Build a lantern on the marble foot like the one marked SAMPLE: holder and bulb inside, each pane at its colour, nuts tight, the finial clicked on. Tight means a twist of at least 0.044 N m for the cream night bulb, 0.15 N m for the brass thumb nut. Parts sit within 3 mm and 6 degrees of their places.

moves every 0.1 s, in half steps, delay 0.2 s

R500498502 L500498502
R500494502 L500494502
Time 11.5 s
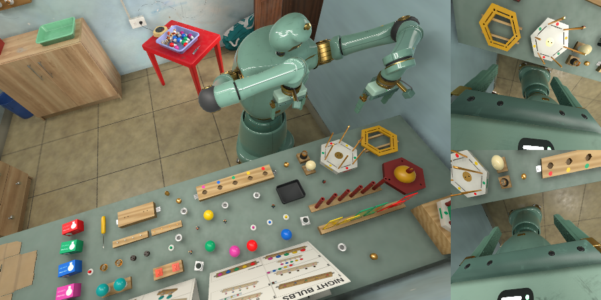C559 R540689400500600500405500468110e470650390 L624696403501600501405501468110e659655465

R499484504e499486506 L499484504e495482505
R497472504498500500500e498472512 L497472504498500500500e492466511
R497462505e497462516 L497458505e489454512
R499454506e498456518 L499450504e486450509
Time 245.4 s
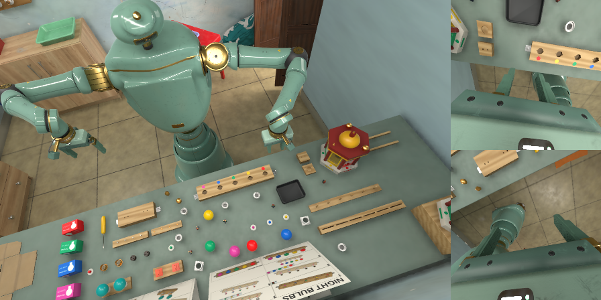C559 R341685364500600500401500490110e281639405 L522717371501600500402501483044e550661437

L396516470500508500500
L396514470500508500500
L396514470500506502500
L396514470500506502500
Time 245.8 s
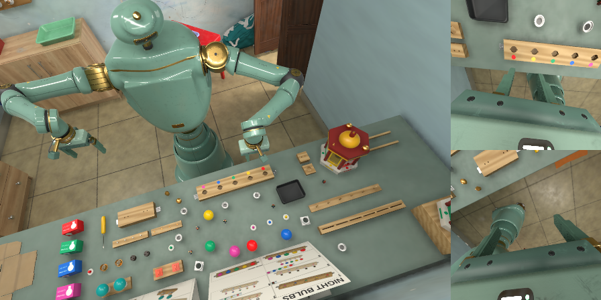C559 R341685364500600500401500490110e281639405 L502720364501600501401502488044e546669424

L398514470500508500500
L396512470500508500500
L396512470500506502500e429528430
L396514470498506502500e423528437
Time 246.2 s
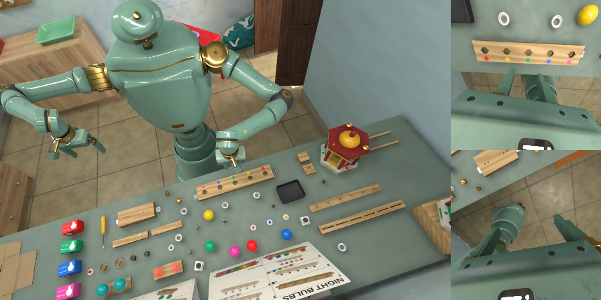C559 R341685364500600500401500490110e281639405 L476724356502600501400502494044e531677401

L398514470498506502500e420522440
L398514470500506502500e415518446
L398514470500508502500e412516453
L396514470500508502500e407514458
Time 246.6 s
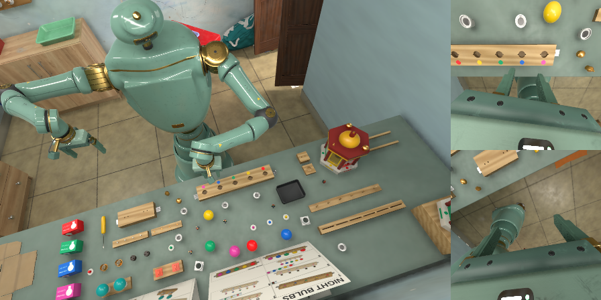C559 R341685364500600500401500490110e281639405 L453727349501600501400501498044e513682387

L398514470498506502500e401512463
L398514470498506502500e400512471
L396514470500508502500e396508478
L408522473500506502500e404510490
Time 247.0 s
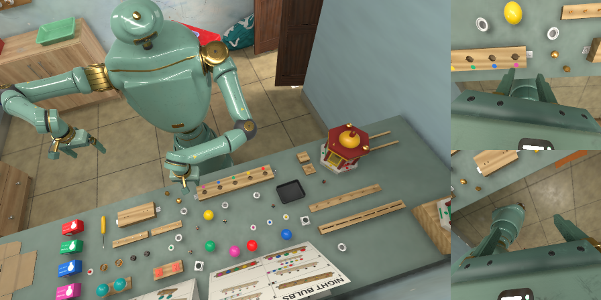C559 R341685364500600500401500490110e281639405 L430730342502600500400502504044e492685378

L431534479498504502500
L461534490
L487518495
hold
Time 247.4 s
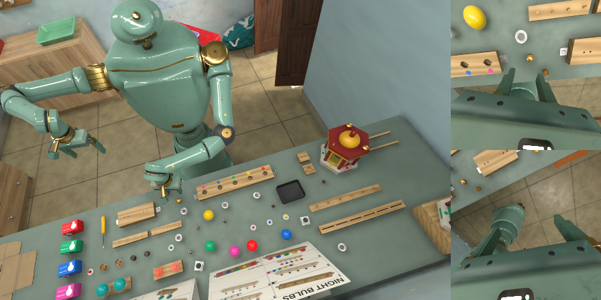C559 R341685364500600500401500490110e281639405 L415736337502600500400502508044e474687377

hold
hold
hold
hold
L502500500
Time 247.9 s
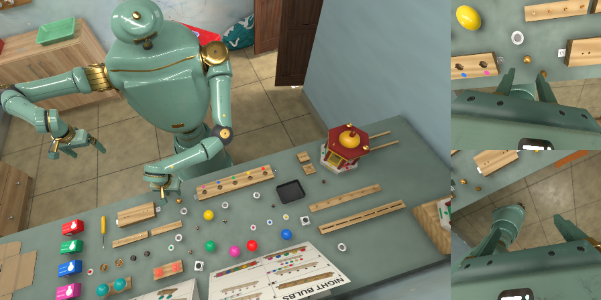C559 R341685364500600500401500490110e281639405 L414737337501600500400501507044e474687377

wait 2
L498526500
L496550497
L496560499
L496558499
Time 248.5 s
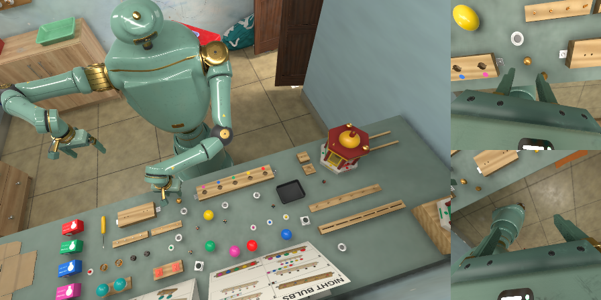C559 R341685364500600500401500490110e281639405 L414742337501600500400501507044e473690378

L496556499
L496552499
L498546500
L500536500
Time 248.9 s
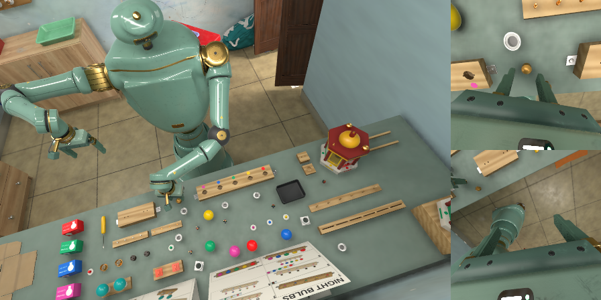C559 R341685364500600500401500490110e281639405 L413755336501600500400501507044e469694381

L500520500
L500506502
hold
hold
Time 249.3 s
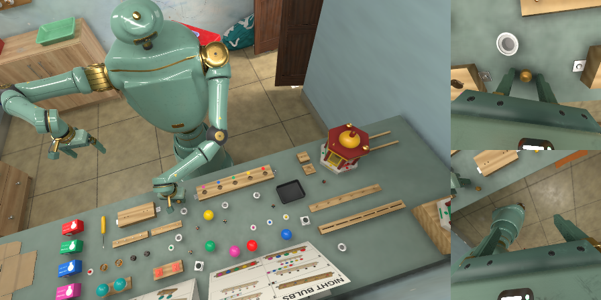C559 R341685364500600500401500490110e281639405 L413760336501600500400501508044e468696382

L500498500500500500460
L500500500500500500460
L500500500500502500474
hold
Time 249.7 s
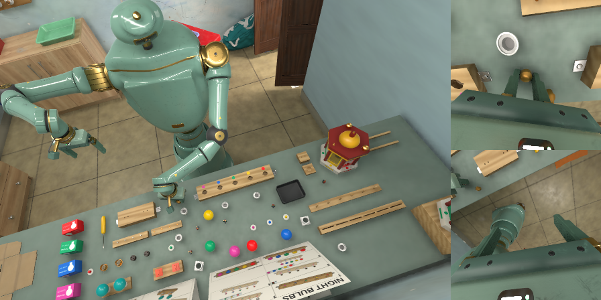C559 R341685364500600500401500490110e281639405 L413760336501600500400501508022e468696382

L504494503500498500500
L521464506500492500500
L541432509500486500500
L565424513500478500500
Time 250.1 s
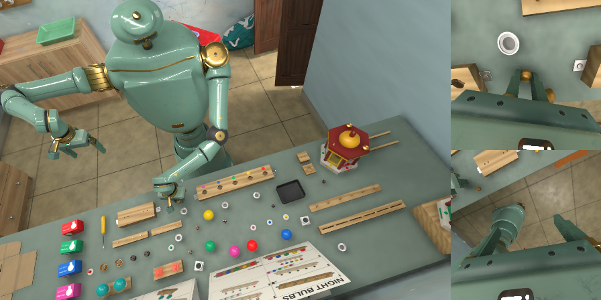C559 R341685364500600500401500490110e281639405 L415757337501600500400501506022e471696382

L582432517502470500500
L596450520502466498500
L604464522502464498500
L608472522502462498500
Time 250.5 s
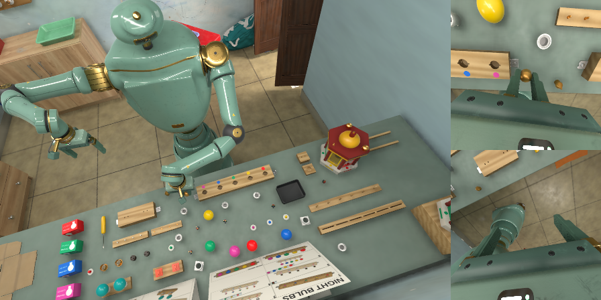C559 R341685364500600500401500490110e281639405 L432743340501600499401501485022e491693382

L607474524502460500500
L607474524502462500500
L608472522502462498500e587476545
L608472522500462498500
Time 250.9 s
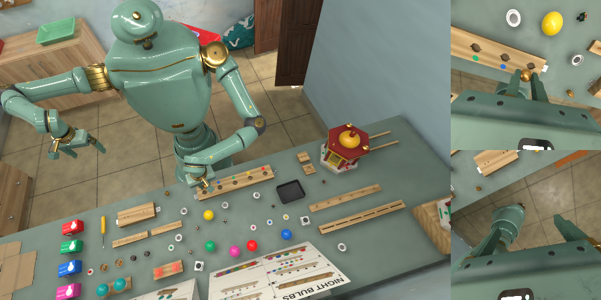C559 R341685364500600500401500490110e281639405 L452738345500600500408500461022e507689387

L607474524500462500500
L607476524502462500500
L607474524502462500500
L607472524500462500500
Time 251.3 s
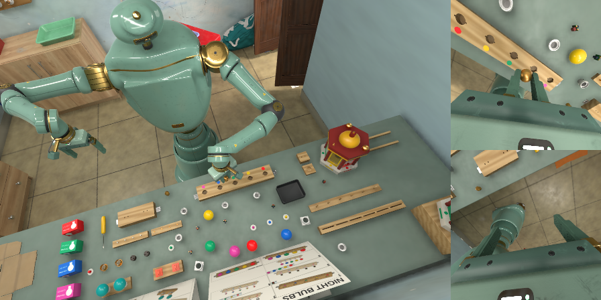C559 R341685364500600500401500490110e281639405 L478732351501600500425501434022e530681401

L607472524500460498500
L608474522500462498500e548464565
L606474522500462500500e539468565
L605474524502462500500
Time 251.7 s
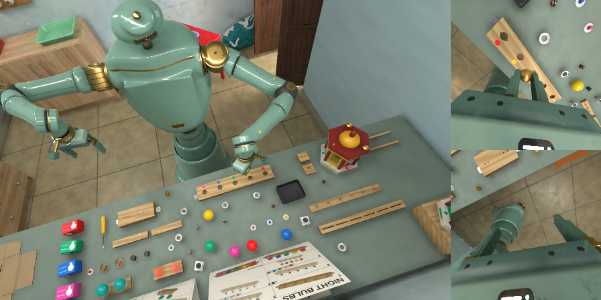C559 R341685364500600500401500490110e281639405 L502726356501600500448501415022e542673416

L605474524500462500500
L605474524500464500500
L606474522500464498500
L604476522500462498500
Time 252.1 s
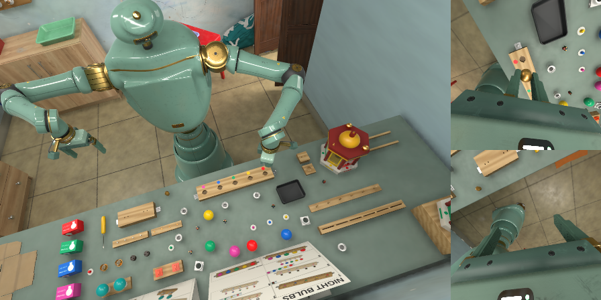C559 R341685364500600500401500490110e281639405 L522721361500600500471500404022e548666427

L603474524500462500500
L605474524500464500500
L605474524500462498500
L605474524500462498500
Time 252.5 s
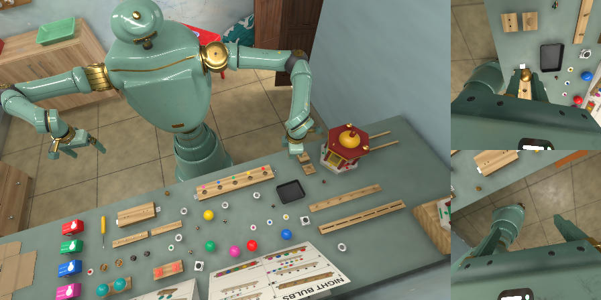C559 R341685364500600500401500490110e281639405 L548715367500600501503501400022e551657439

L606474522500462500500
L604474522500464500500
L601478523500464498500
L596490522500466498500
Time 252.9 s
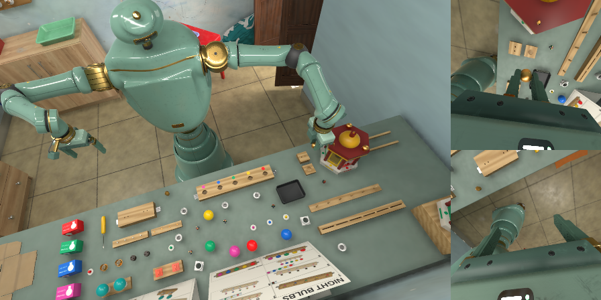C559 R341685364500600500401500490110e281639405 L572710372499600501532501405022e551655441

L582506517500470498500
L549530510501482496500
L518546502
L502534500
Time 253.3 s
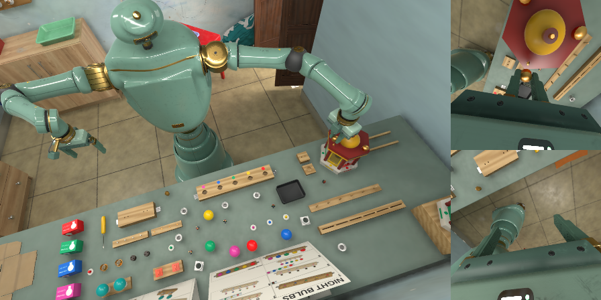C559 R341685364500600500401500490110e281639405 L589711377500600501551501414022e551657438

L500510500
hold
hold
hold
hold
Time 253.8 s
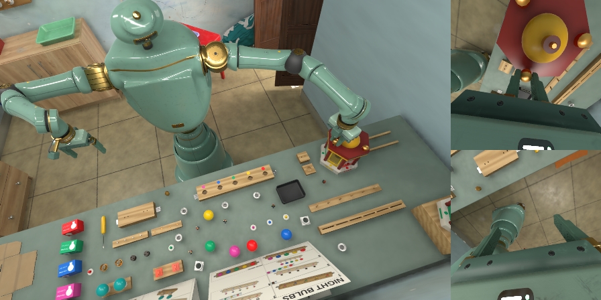C559 R341685364500600500401500490110e281639405 L589715376501600502551501414022e551658437

L498500502
L496498501
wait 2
L500500500
hold
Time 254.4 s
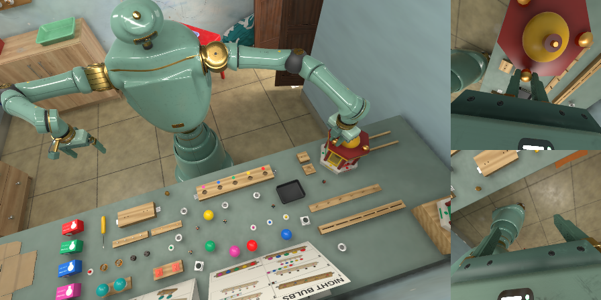C559 R341685364500600500401500490110e281639405 L589715377501600502551501414022e551658438

L500502500
L500504500
L500508502
L500512502
L500514500
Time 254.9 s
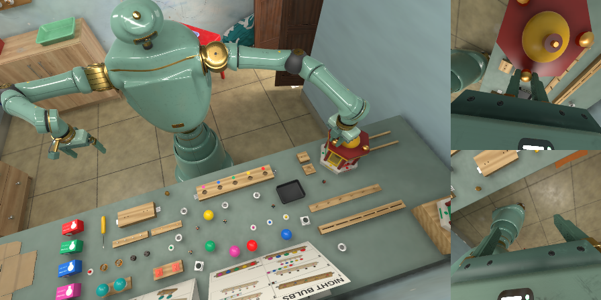C559 R341685364500600500401500490110e281639405 L589717377501600502551501414022e551658438

L500514500
L500510500
hold
L500502500
